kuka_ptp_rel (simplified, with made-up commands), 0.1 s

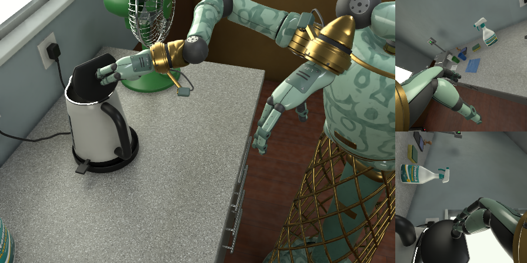R joints 121 67 63 111 20 71 -135, 510 -373 296, 41 -73 -55, 87 14 47, 0, tips 13 33 105, 18 42 105, 3 42 105. L joints 146 13 75 82 110 83 -114, 402 18 373, 0 0 -100, -100 0 0, 81, tips 13 10 103, 18 -89 104, 3 -89 105. Torso joints 788. Camera 771 279 789, -44 -57 -69, -78 62 -1

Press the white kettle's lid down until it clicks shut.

R: PTP_REL {A1 0.30, A2 1.35, A3 -0.45, A4 -1.75, A5 -0.11, A6 -2.82, A7 -1.11}
R: GRIP(0.5)
R: SET_thumb({thumb_x 0.9, thumb_y 8.0, thumb_z -3.8})
R: SET_index({index_x -0.9, index_y -6.0, index_z -2.5})
R: SET_middle({middle_x 0.0, middle_y -2.8, middle_z -2.0})
